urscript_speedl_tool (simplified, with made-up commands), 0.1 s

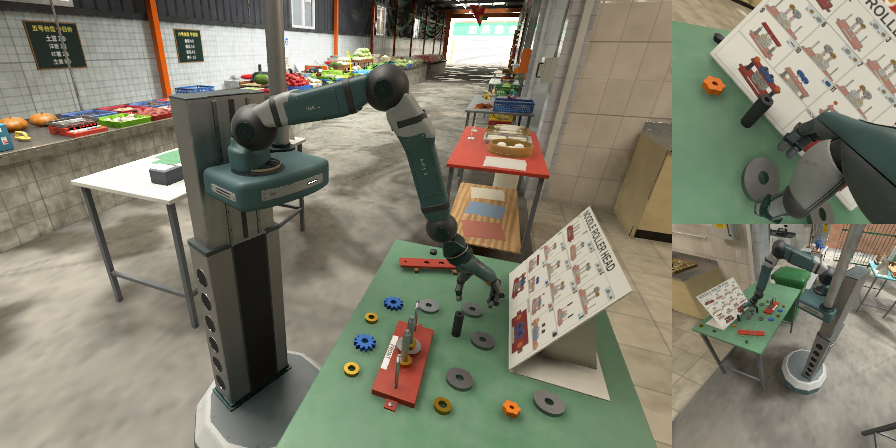R 378 608 798, 0 100 0, 97 0 -26, 63, tips 15 7 124, 24 85 125, 6 86 125. Base. Camera 652, 0 44 90, 100 -1 0

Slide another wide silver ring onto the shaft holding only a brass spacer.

speedl(in_tool([0.000, 0.001, 0.083, 0.00, 0.00, 0.00]), a=5)
rq_move(106)
set_thumb([0.000, 0.030, 0.000])
set_index([0.000, -0.040, 0.000])
set_middle([0.000, -0.040, 0.000])
set_base([0.000, 0.000, 0.00])
